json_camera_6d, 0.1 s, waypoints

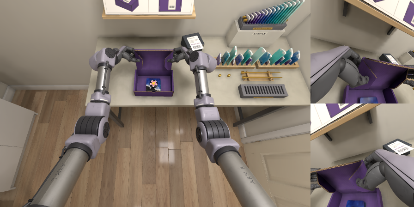R 80 -252 782, -82 12 55, 19 -86 48, 25, tips 15 27 124, 22 66 125, 5 68 125, -13 69 121, -32 64 109. L -98 -256 785, 83 15 54, 15 86 -48, 26, tips 14 -24 124, 22 -64 126, 5 -66 125, -12 -66 122, -31 -62 110. Base. Head 0 69. Camera 1661, 0 -36 -93
{"right": {"position": [0.080, -0.252, 0.782], "rotation": [-0.532, -0.498, -0.685, 0.191, -0.859, 0.476], "gripper": 0.025, "thumb": [0.015, 0.027, 0.124], "index": [0.022, 0.066, 0.125], "middle": [0.005, 0.068, 0.125], "ring": [-0.013, 0.069, 0.121], "little": [-0.032, 0.064, 0.109]}, "left": {"position": [-0.098, -0.256, 0.785], "rotation": [0.540, -0.481, -0.691, 0.154, 0.863, -0.480], "gripper": 0.026, "thumb": [0.014, -0.024, 0.124], "index": [0.022, -0.064, 0.126], "middle": [0.005, -0.066, 0.125], "ring": [-0.012, -0.066, 0.122], "little": [-0.031, -0.062, 0.110]}, "base": [0.000, 0.000, 0.000], "head": [-0.001, 1.201]}

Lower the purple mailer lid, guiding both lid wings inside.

{"right": {"position": [0.080, -0.252, 0.783], "rotation": [-0.532, -0.505, -0.679, 0.201, -0.855, 0.478], "gripper": 0.000, "thumb": [0.017, 0.045, 0.118], "index": [0.021, 0.056, 0.122], "middle": [0.005, 0.062, 0.123], "ring": [-0.013, 0.066, 0.121], "little": [-0.031, 0.064, 0.109]}, "left": {"position": [-0.098, -0.257, 0.785], "rotation": [0.539, -0.482, -0.691, 0.155, 0.863, -0.481], "gripper": 0.000, "thumb": [0.017, -0.047, 0.117], "index": [0.021, -0.055, 0.122], "middle": [0.005, -0.062, 0.123], "ring": [-0.012, -0.062, 0.121], "little": [-0.031, -0.062, 0.110]}, "base": [0.000, 0.000, 0.000], "head": [0.005, 1.200]}
